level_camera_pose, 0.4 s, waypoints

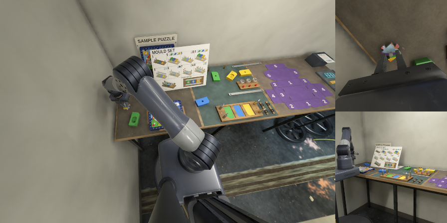R -311 701 426, 1 100 0, 100 -1 -7, 26. Base. Camera 732, 0 88 47, 100 0 0
R422675357501600500600499493026 B500500500

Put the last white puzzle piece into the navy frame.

R422677357501600500600499493026
